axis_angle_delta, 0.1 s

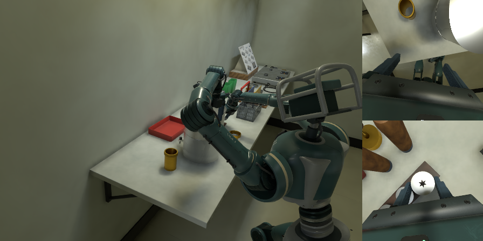R 713 -283 863, 44 -4 -90, -9 -100 0, 57. L 380 171 1094, 0 0 -100, 0 -100 0, 110. Base. Camera -334 888 1574, 71 -56 -44, -59 -80 6

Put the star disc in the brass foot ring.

right position: -4.3 0.5 0.7; rotation: 0.20 0.10 0.98 0.5; gripper: 4.5
left position: 0.0 0.0 0.0
base: 0.0 0.0 0.0
